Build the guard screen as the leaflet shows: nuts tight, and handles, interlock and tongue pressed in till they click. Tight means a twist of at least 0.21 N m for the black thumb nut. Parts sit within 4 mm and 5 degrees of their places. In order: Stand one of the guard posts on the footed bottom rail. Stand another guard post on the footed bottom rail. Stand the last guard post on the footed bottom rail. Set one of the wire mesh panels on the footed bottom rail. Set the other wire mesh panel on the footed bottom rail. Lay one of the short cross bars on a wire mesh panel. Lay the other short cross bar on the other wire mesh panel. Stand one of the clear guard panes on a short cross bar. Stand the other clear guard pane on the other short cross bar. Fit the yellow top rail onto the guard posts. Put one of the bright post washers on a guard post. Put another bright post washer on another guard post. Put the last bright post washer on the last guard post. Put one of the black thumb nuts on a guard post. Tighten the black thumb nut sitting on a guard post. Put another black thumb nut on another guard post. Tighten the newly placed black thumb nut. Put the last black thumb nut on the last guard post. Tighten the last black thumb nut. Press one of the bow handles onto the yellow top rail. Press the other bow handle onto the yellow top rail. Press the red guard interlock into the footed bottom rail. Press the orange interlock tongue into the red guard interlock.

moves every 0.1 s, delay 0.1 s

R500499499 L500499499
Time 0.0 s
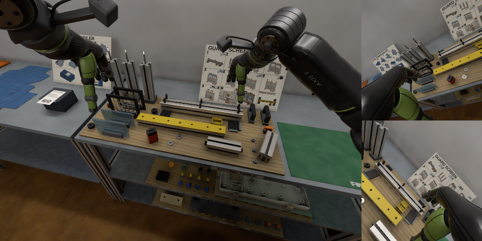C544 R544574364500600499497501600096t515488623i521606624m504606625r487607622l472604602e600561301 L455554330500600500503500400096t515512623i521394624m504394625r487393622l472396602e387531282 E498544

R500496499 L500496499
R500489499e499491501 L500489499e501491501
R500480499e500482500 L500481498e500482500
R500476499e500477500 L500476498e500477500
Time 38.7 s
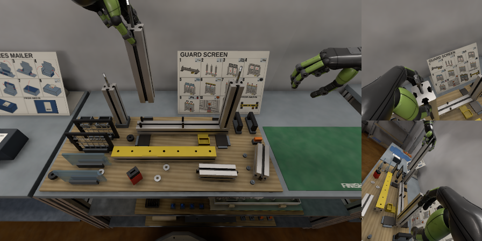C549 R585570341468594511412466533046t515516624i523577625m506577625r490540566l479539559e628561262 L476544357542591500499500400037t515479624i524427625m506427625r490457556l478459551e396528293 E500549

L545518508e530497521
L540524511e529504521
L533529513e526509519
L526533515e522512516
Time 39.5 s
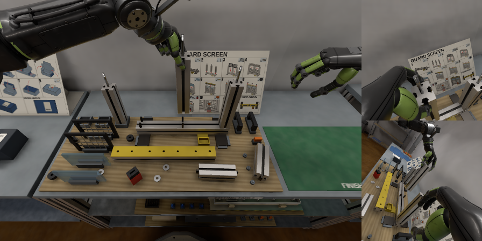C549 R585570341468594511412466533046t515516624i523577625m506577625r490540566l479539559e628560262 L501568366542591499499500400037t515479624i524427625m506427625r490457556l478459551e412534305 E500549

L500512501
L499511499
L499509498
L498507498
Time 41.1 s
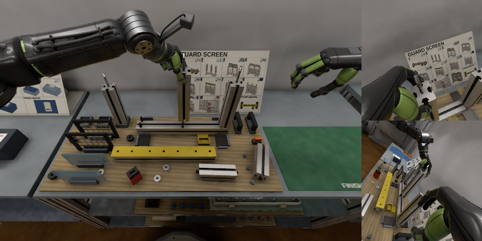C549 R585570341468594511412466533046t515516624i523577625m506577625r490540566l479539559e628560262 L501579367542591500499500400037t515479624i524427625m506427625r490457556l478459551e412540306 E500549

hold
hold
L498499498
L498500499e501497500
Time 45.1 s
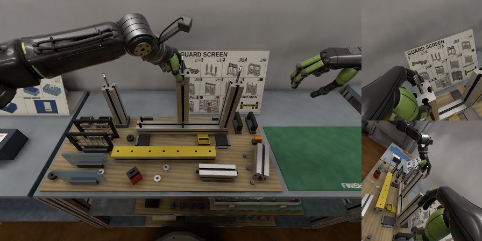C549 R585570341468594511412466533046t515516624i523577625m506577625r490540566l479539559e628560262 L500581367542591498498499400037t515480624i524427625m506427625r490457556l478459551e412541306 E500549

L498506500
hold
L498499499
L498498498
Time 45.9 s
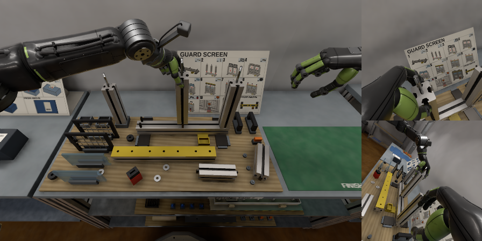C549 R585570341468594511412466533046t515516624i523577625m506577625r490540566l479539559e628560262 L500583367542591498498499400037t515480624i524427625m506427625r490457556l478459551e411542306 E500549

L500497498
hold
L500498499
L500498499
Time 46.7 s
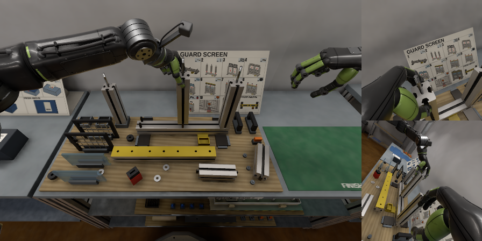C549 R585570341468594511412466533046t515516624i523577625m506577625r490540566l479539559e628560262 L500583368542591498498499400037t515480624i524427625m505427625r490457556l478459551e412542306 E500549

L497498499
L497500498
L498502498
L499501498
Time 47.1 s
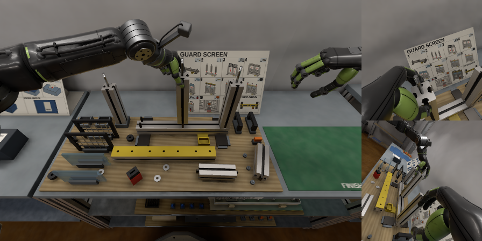C549 R585570341468594511412466533046t515516624i523577625m506577625r490540566l479539559e628560262 L500584367542591498498499400037t515480624i524427625m505427625r490457556l478459551e411542306 E500549

hold
hold
hold
L499503498
L500508498
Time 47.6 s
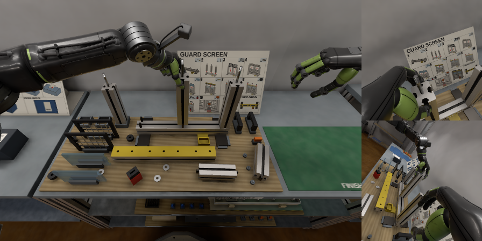C549 R585570341468594511412466533046t515516624i523577625m506577625r490540566l479539559e628560262 L500584367542591498498499400037t515480624i524427625m506427625r490457556l478459551e411543306 E500549

L500509499e504501502
L500507499501500501500e504501502
L499506498e502502501
L499504498500500500500
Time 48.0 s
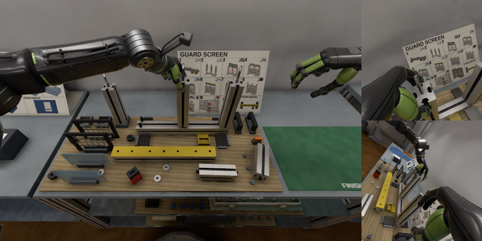C549 R585570341468594511412466533046t515516624i523577625m506577625r490540566l479539559e628561262 L501589367541591499498500400037t515480624i524427625m505427625r490457556l478459551e412544307 E500549

hold
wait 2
L499500499t501482496i499509498m500509497
Lt500494499i500503499m500503499
Lt500501500i500499500m500499500
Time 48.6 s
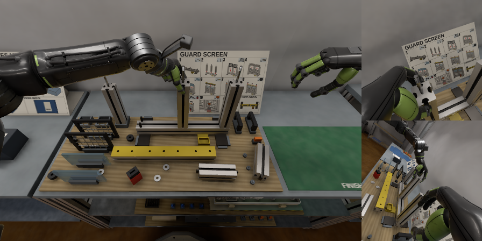C549 R585570341468594511412466533046t515516624i523577625m506577625r490540566l479539559e628560262 L501590367541591499498500400038t515480624i524427625m506427625r490457556l478459551e412544307 E500549

Lt500503500i500497500m500497500
Lt500504500i500495500m500495500
Lt500507500i500492500m500492500r500502504l500501504
Lt500507500i500495500m500494500l500501503
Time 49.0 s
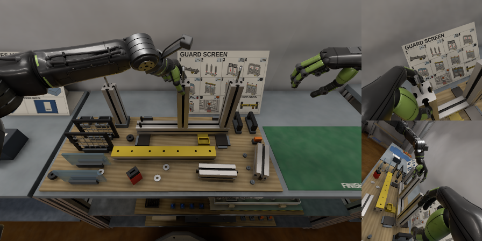C549 R585570341468594511412466533046t515516624i523577625m506577625r490540566l479539559e628560262 L501590368541591499498499400046t515484624i524423625m506423625r490457556l478459551e412545307 E500549

Lt500503500r500502507l501502506
L499497498t500502500i500498500m501498500r500501504l500500503
L499483498r500500504l500500503
L496469499r500500502l500500502
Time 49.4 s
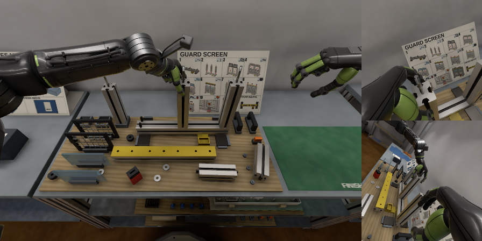C549 R585570341468594511412466533046t515516624i523577625m506577625r490540566l479539559e628560262 L501589367541591498498499400056t515489624i524418625m506418625r490459563l478460557e412544307 E500549

L481468500m500499500r500500502
L463475501r500500502
L451484504l501500501e470497483
L447493505500499499500r500501501e469501481
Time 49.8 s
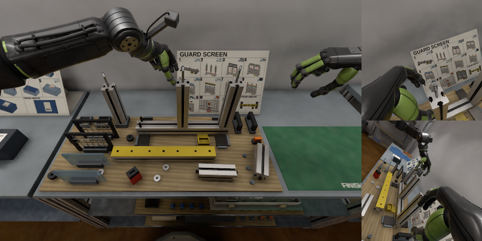C549 R585570341468594511412466533046t515516624i523577625m506577625r490540566l479539559e628560262 L487577369541591499498500400058t515490624i524417625m506417625r490459566l478460559e403540302 E500549

L447499506e472503481
L447500507
L447500508
L448501509
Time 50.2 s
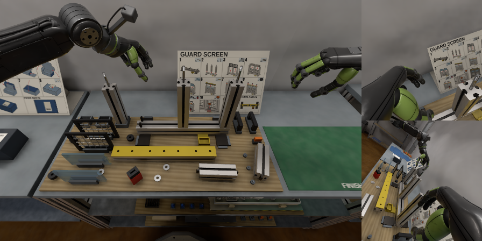C549 R585570341468594511412466533046t515516624i523577625m506577625r490540566l479539559e628560262 L468577372541591499499500400058t515490624i524417625m506417625r490460566l479460559e394541295 E500549

L448503509
L447504509
L448508509500499500500e487507486
L451513509e490508489
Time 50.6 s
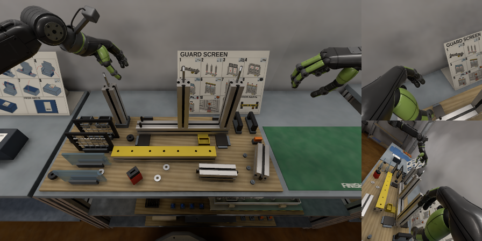C549 R585570341468594511412466533046t515516624i523577625m506577625r490540566l479539559e629561262 L443580377541591500500500400058t515490624i524417625m506417625r490460566l479460559e384546286 E500549

L461520507e493511492
L472524505e496511495
L484524502501500500500e497509496
L493520500
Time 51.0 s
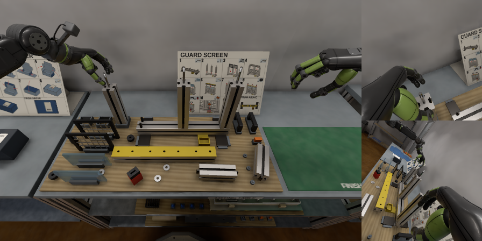C549 R585571341468594511412466533046t515516624i523577625m506577625r490540566l479539559e629561262 L430590379541591500500500400058t515490624i524417625m506417625r490460566l479460559e382551283 E500549

L499511499
hold
hold
hold
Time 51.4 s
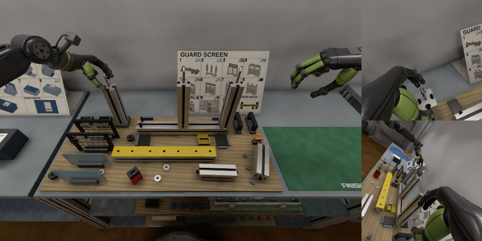C549 R585570341468594511412466533046t515516624i523577625m506577625r490540566l479539559e629561262 L429593379541591500500500400058t515490624i524417625m506417625r490460566l479460559e382552283 E500549

hold
hold
hold
L501499499
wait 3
L499509499
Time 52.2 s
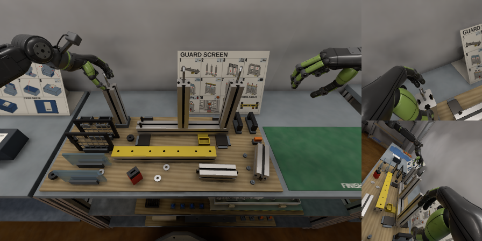C549 R585570341468594511412466533046t515516624i523577625m506577625r490540566l479539559e629561262 L430593379541591500500500400058t515490624i524417625m506417625r490460566l479460559e382552284 E500549

L499519499
L499521499
L500517499
L500513498
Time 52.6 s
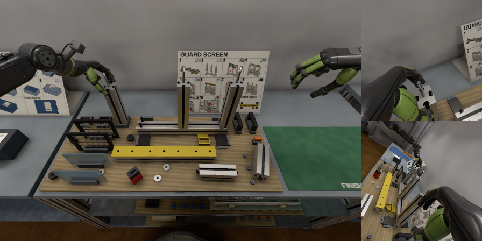C549 R585570341468594511412466533046t515516624i523577625m506577625r490540566l479539559e629561262 L430600379541591500500500400058t515490624i524417625m506417625r490460566l479460559e382555284 E500549

L500510498
hold
L499501499
hold
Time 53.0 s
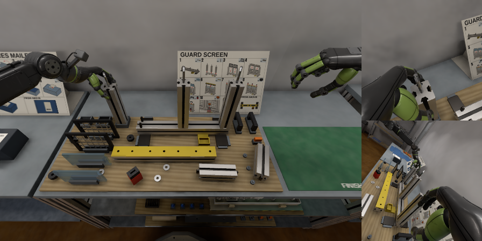C549 R585570341468594511412466533046t515516624i523577625m506577625r490540566l479539559e629561262 L430604379541591500500500400058t515490624i524417625m506417625r490460566l479460559e382556283 E500549

Lt500488500i500512500m500512500
hold
Lt500488500i500512500m500512500
Lt500502500i499498500m500502500
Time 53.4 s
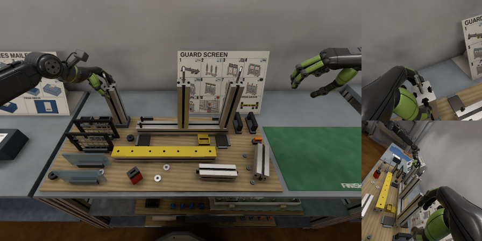C549 R585570341468594511412466533046t515516624i523577625m506577625r490540566l479539559e629561262 L430604379541591500500500400041t515482625i524426625m507426625r490460566l479460559e382556283 E500549

Lt501492498i499504499m500503498r500500499
Lt502481496i499508498m499507497r500500497l500500498
Lt503473493i499513497m499511496
Lt503476494m499512496r500500497l500500497
Lt503476494i498515497m500514496r500500497
Ll501499498
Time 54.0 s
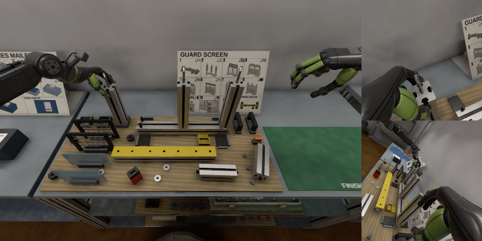C549 R585570341468594511412466533046t515516624i523577625m506577625r490540566l479539559e629560262 L430604379541591500500500400037t514479624i524427625m506427625r491460563l479460556e382556283 E500549

Lr500500497l501499498
Ll500499498
Li499513497r500500497l500500498
L500494499t502483497i499510498m499509498l500500498
L500486499r499499498l500500498
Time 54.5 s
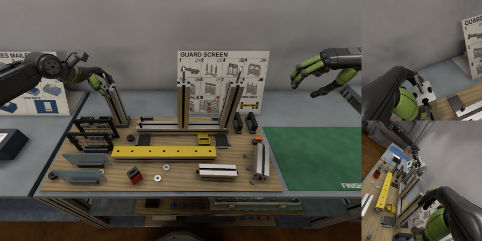C549 R585570341468594511412466533046t515516624i523577625m506577625r490540566l479539559e629561262 L430604379541591500500500400037t514480624i524428625m507427625r491460559l479459554e382556283 E500549

L501473499t503481496
L503462497t503478495i499511498m500510497l500499499
L511457493t503475494i499512497m500512496r500498499l500499499e502483501
L521458488t504474493i499513497e502480502
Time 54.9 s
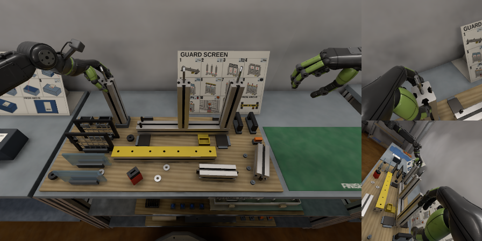C549 R585570341468594511412466533046t515516624i523577625m506577625r490540566l479539559e629560262 L430595379541591500500500400038t514480624i523428625m506428625r490459557l478459552e382553283 E500549

L529460485
L533463483r500499499
L533465484
L530468485
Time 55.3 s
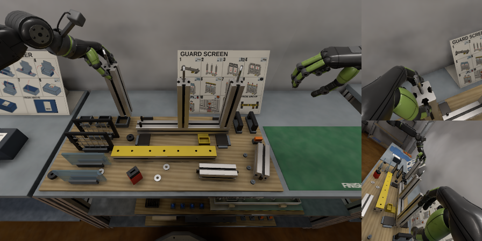C549 R585570341468594511412466533046t515516624i523577625m506577625r490540566l479539559e629560262 L444576373541591500500500400037t514480624i524428625m506428625r490457556l478458551e383543284 E500549

L526474486
L522484488500501499500
L515496491
L508504495
